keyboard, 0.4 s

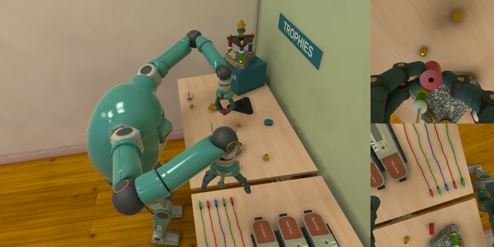R 50 748 499, 0 100 1, -98 0 22, 126, tips 0 -75 146, 12 74 147, -12 74 147. L 113 891 1079, 0 100 0, 87 1 -50, 18, tips 0 19 145, 12 -17 146, -12 -16 146. Base. Camera 1056, -8 66 74, 99 11 0

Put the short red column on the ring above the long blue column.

L> d17 r37 s86 q1 x15
